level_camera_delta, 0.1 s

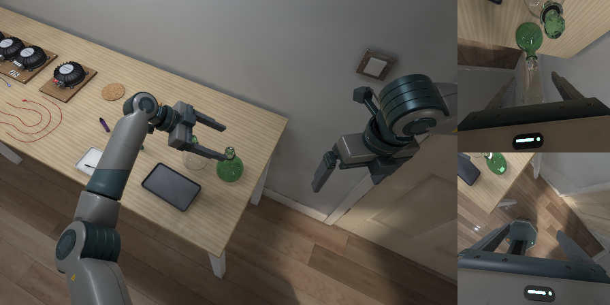R 262 578 266, 0 100 0, 99 0 14, 128. L -21 722 462, 76 64 2, -4 0 100, 95. Camera 922, 0 86 51, 100 0 0

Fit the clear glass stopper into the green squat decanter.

R500500500 L485445499500500500523
